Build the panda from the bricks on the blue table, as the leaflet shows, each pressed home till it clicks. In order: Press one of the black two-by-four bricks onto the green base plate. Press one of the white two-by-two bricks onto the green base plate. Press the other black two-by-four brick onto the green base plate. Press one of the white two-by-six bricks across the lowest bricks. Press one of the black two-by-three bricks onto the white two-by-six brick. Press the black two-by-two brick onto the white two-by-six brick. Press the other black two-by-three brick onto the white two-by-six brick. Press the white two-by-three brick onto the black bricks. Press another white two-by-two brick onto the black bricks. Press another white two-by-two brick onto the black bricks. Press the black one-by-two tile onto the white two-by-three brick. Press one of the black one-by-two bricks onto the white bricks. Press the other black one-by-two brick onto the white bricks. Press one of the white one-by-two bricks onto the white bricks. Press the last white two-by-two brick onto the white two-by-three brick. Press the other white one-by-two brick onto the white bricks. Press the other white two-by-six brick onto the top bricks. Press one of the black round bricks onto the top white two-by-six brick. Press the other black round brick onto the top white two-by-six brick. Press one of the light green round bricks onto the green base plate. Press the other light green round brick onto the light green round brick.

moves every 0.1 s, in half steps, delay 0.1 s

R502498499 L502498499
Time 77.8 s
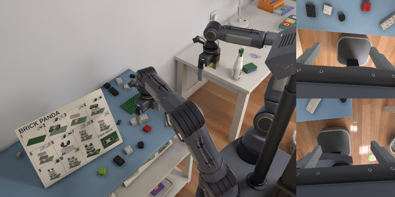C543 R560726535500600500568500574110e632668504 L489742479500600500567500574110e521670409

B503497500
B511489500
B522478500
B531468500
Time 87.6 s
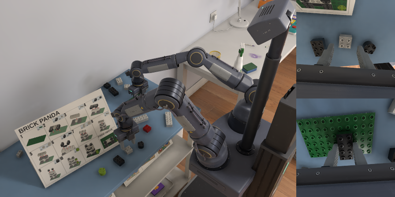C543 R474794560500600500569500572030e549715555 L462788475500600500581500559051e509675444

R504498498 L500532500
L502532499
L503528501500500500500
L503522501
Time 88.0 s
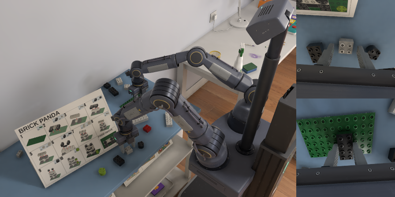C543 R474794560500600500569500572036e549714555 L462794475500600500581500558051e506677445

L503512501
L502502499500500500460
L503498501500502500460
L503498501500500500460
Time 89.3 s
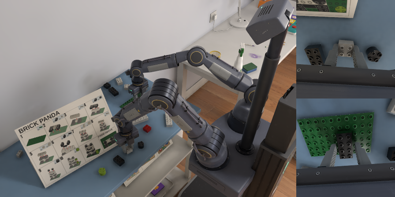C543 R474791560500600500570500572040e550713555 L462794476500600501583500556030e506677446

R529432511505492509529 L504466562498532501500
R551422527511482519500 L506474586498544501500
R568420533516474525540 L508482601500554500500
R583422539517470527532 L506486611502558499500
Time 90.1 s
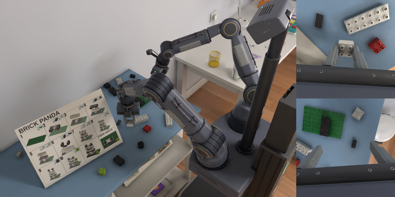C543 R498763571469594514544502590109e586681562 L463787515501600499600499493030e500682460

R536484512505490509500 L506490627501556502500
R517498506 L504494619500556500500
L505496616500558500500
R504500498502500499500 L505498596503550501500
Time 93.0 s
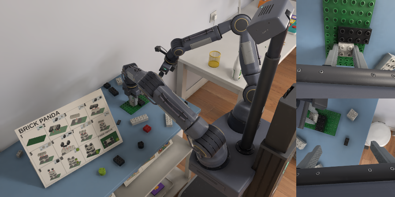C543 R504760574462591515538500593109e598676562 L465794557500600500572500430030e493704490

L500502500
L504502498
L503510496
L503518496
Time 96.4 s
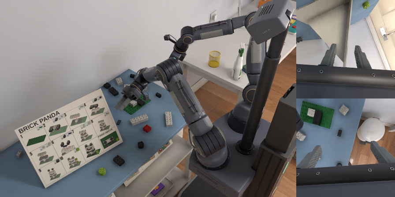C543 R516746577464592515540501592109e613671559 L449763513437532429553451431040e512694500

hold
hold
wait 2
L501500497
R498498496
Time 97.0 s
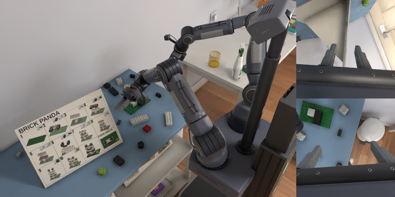C543 R517746577464592515540501592109e613671559 L449763512437530429554450432040e512694501

hold
hold
hold
L495502491
L486506483
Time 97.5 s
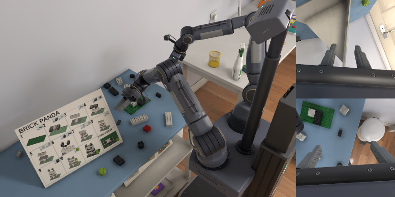C543 R516746577464592515540501592109e612671559 L449763512437530429554450432040e512694501

L477510471
L473512467
L472512465
L473510467
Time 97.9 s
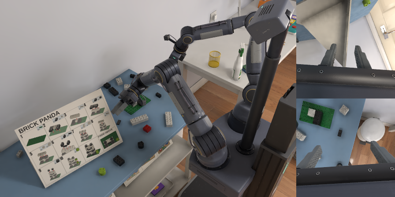C543 R516746577464592515540501592109e612671559 L444765507437530428554450432040e510694499

L478510473
L484506479
L493502488
hold
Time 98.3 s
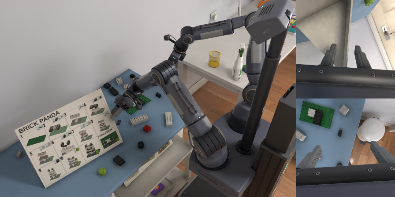C543 R516746577464592515540501592109e613671559 L439767502437530428554450432040e507695497

L502500499
L500500500500500500460
R502500499
hold
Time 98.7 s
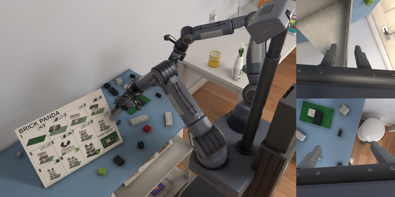C543 R516746577464592515540501592109e613671559 L439767501437530429553450432040e507695497

hold
hold
hold
L501498497
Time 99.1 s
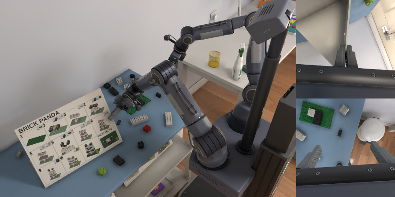C543 R516746577464592515540501592109e613671559 L439767501437530428554450432003e507695497

L491498487
L479496475e486498483
L465496458e479498475
L455496447e477498471
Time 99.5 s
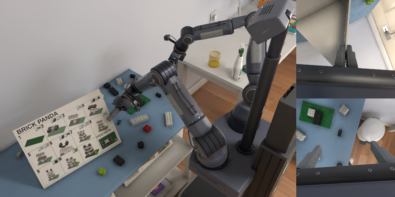C543 R516746577464592515540501592109e613671559 L437767499437530429553450432003e506694495

L447496438
L443498433
L441498430
L438498429
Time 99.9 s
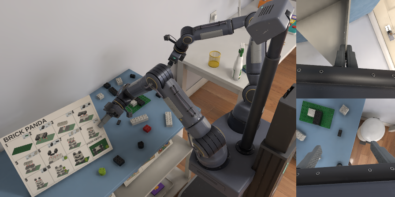C543 R516746577464592515540501592109e613672559 L424767485436530429553450432003e500693487

L440498433
L442498432
L448498439
L460498453
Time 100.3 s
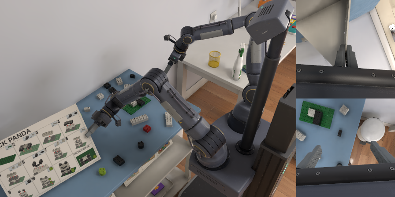C543 R516746577464592515540501592109e613672559 L413767473437530429553450432003e496694482

L471500464
L478500473
L490500485
L498500496500500500537
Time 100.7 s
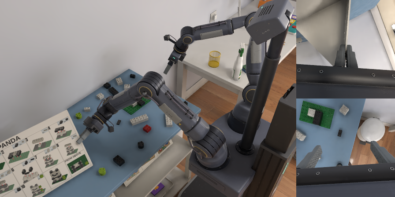C543 R516746577464592515540501592109e613672559 L406767465437530429554450432003e493696479

hold
hold
hold
hold
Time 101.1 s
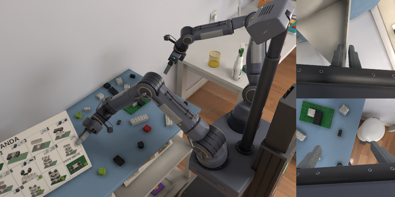C543 R516746577464592515540501592109e613672559 L405768464437530429553450432020e493696479

hold
L504496500
L511494508
L519490517
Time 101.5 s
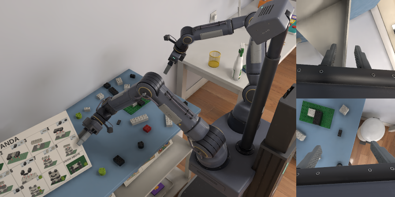C543 R516746577464592515540501592109e613672559 L405767464437530428553450432040e493696479

L529486532
L538480541
L543478545
L539480542
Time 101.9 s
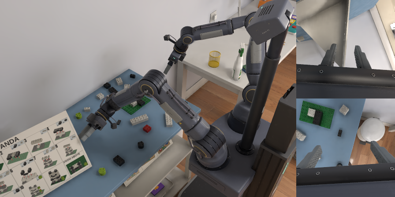C543 R516746577464592515540501592109e613672559 L411765470436530429553450432040e496694481

L532486533
L520490519
L508494507
L504496503
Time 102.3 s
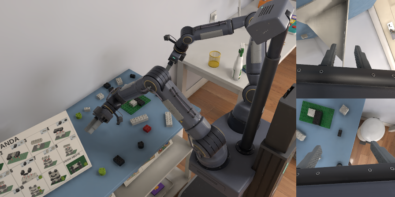C543 R516746577464592515540501592109e613672559 L417762477437530429553450432040e499691483

hold
hold
B500501498
B498502492
B496505483
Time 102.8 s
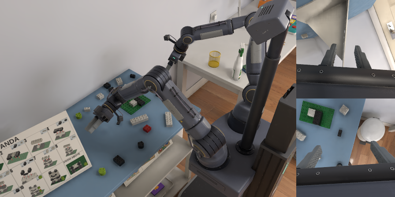C543 R516746577464592515540501592109e613672559 L417762478437530429553450432040e499691483

B494508474
B493511465
B491514456
B490517448
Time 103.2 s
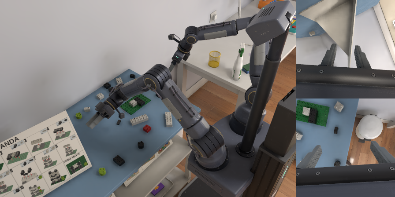C543 R523746579465592517546501589109e618671554 L417762486432530433549450428040e500691486

B488519441
B487521434
B486522429
B485524424
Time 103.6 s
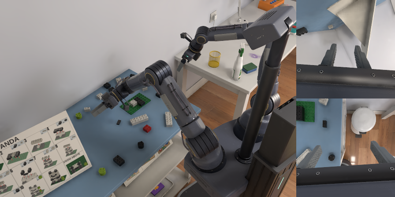C543 R539746581469592523560501580109e629672541 L420762507422530445536450421040e501691494

B484525420
B484527418
B484528415
B484527415
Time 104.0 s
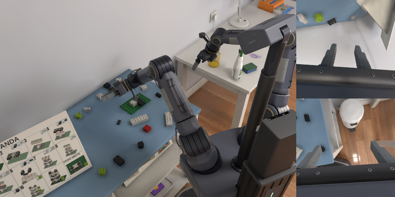C543 R562746580475592530577501564109e640672520 L429762535411530465517450415040e505691503

B483527414
B483527414
B484527418
B484526421
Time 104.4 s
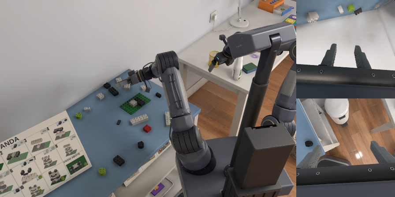C543 R586746572483592535590501543109e646672495 L445762562405530488496450414040e511691512

B485523427
B486522429
B488520437
B488519441
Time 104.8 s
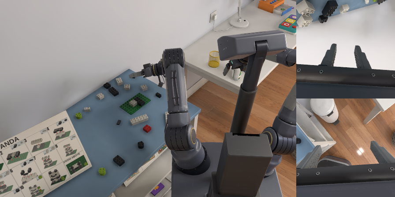C543 R604746561491592538597501523109e647672473 L465762581405530508477450416040e518691518

B490515451
B492513459
B494510468
B495508475
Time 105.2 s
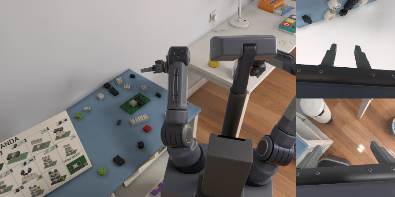C543 R615746551496592539600501508109e644672458 L480762592407530522465450421040e524691522

B496504485
hold
hold
hold
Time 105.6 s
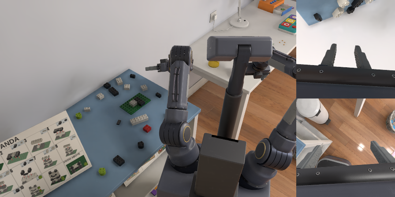C543 R618746547498592539600501503109e643672452 L486762595408530527461450423040e526691523

hold
hold
E510500
E534501
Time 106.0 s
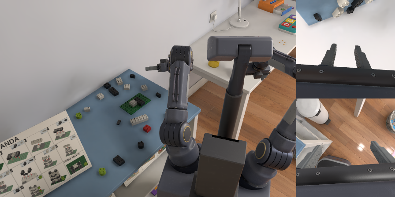C543 R618746547498592539600501503109e643672452 L486762595408530527461450423040e526691523

E568503
E602504
E625505
E633505
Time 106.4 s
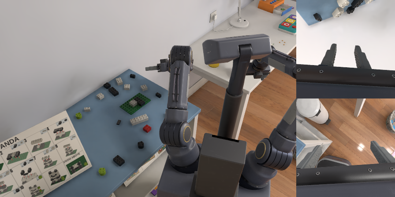C543 R618746547498592539600501503109e643672452 L486762595408530527461450423040e526691523

E622505
E596504
E561502
hold
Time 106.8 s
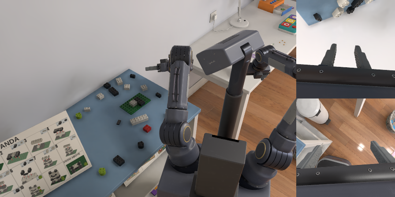C543 R618746547498592539600501503109e643672452 L486762595408530527461450423040e526691523

hold
hold
hold
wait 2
L490502496503494494500
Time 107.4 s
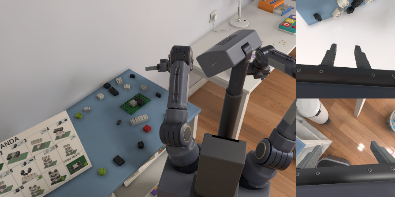C543 R618746547498592539600501503109e643672452 L486762595408530527461450423040e526691523

L479508493507486487505
L460514489511476477500
L448520485515468470510
L436524482520462463500
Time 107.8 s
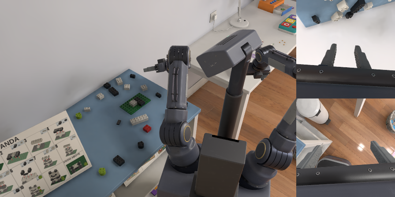C543 R618746547498592539600501503109e643672452 L482764594409536520464457417040e523692523

L433526482521458459514
L431528482522456457500
L432528481522456457504
L433528482522456457500
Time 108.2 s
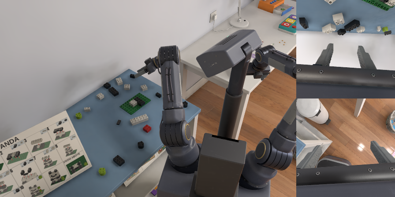C543 R618746547498592539600501503109e643672452 L468769591420559501482478404054e511692524

L433526485522456457504
L436526485521456456500
L438526486521456456505
L442524488521456459500
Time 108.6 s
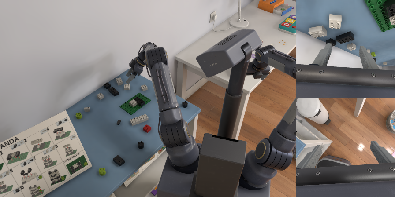C543 R618746547498592539600501503109e643672452 L454776588443582490510495401062e497694523

L445524490522454457504
L455522492522456457500
L458520492522456457503
L459520493520462463500
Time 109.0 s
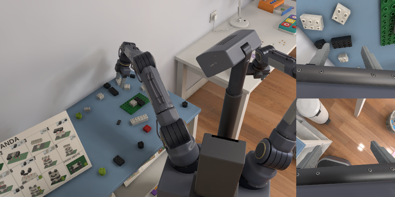C543 R618746547498592539600501503109e643672452 L443781586474596490541502409071e483700521

L459520493515470470500
L469520495511480480500
L479518496507486487500
L489510497
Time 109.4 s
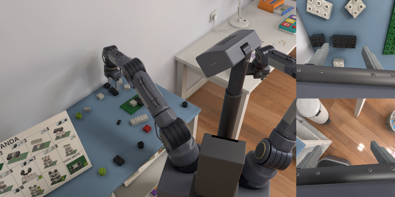C543 R618746547498592539600501503109e643672452 L435786585497600498561500420074e472707519

L499504499501498499500
hold
hold
hold
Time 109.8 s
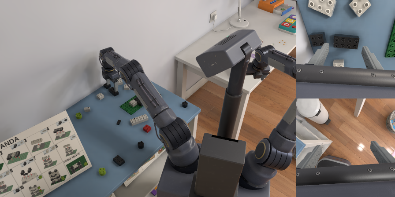C543 R618746547498592539600501503109e643672452 L433787585500600500563500423074e471708519

hold
L503496497
hold
L503496497
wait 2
L503510497
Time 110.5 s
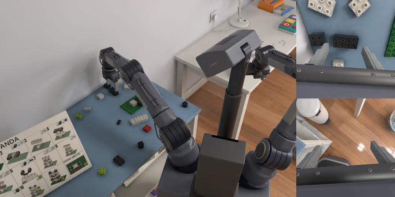C543 R618746547498592539600501503109e643672452 L434787585500600500563500422074e471708519

L504522499500502500500
L504532499
L501532499
L501528499
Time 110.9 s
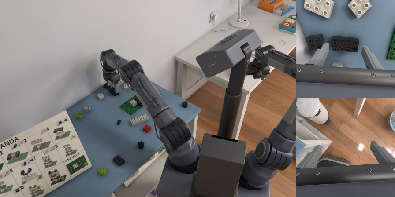C543 R618746547498592539600501503109e643672452 L434791585500600500562500422074e471709520

L501520499
L501510499
L500502497501500499460
L501498499501500499460
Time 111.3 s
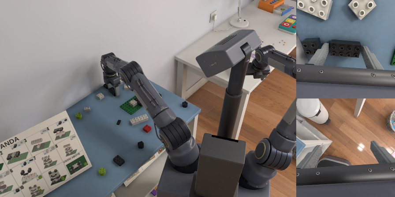C543 R618746547498592539600501503109e643672452 L434796585500600500562500422074e470711521

L501498499500500500460
hold
hold
L500496497501500501460
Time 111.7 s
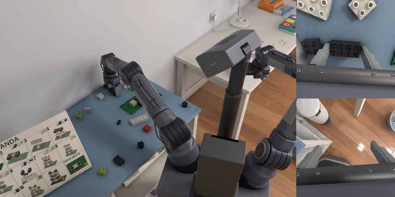C543 R618746547498592539600501503109e643672452 L434797585500600500562499422063e470712521

L501494496501500501490
L504482496500500500490
L508470491500500500490
L524460470500498500500
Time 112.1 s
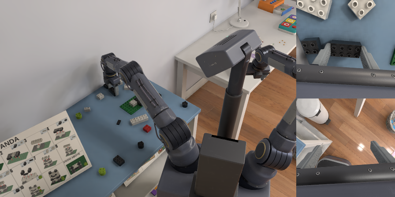C543 R618746547498592539600501503109e643672452 L434795585500600500562500422062e470709519

L542460443500494500500
L559464420500492500500
L569474408500490500500
L574482405499490499500
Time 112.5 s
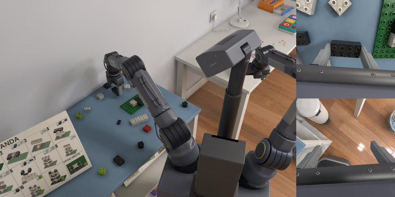C543 R618746547498592539600501503109e643672452 L442788575500600500565501424062e474696511

L576486403499490499500
L567492412499492499500
L556498426499494499500
L541504447499496499500
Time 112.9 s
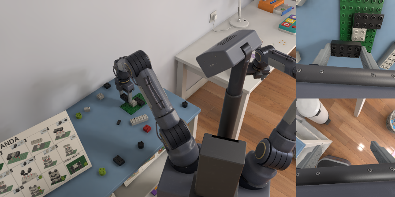C543 R618746547498592539600501503109e643672453 L456786556500600501570501429062e480681497

L522508469
L511506486500498500500
hold
L501498499
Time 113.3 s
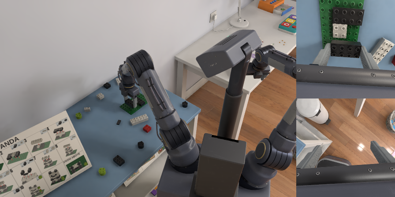C543 R618746547498592539600501503109e643672453 L462787549500600500572500430062e482678492

hold
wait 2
L500504497
L499512496500498500500
L500518497
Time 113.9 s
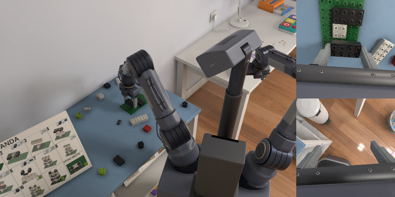C543 R618746547498592539600501503109e643672453 L462787549500600500572500431062e482678492

L501520499
L501520499
L501518499
L500512500
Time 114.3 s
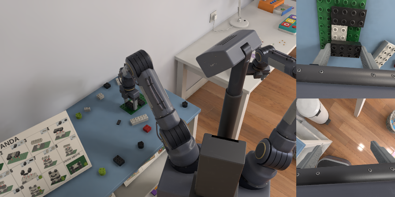C543 R618746547498592539600501503109e643672453 L462792549500600500573500431062e481679495

L499506501
L501502499
L503500494
L501498496
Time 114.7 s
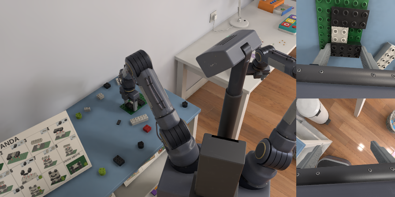C543 R618746547498592539600501503109e643672453 L462794549500600500573500431062e481680496

L497498500
L500500500
L503502497
L503508497
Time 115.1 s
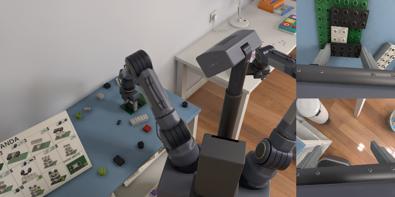C543 R618746547498592539600501503109e643672453 L462794549500600500573500431062e481680496

L503516497
L503522497
L503528497
hold
